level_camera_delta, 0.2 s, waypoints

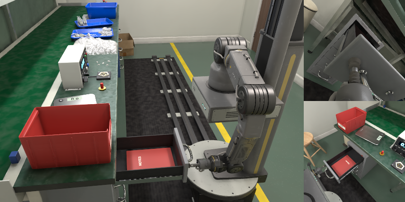R 145 746 704, -99 0 -11, -6 -85 52, 0. Base. Camera 801, 0 52 85, 100 0 0

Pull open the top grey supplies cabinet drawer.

R505500500 B500500500
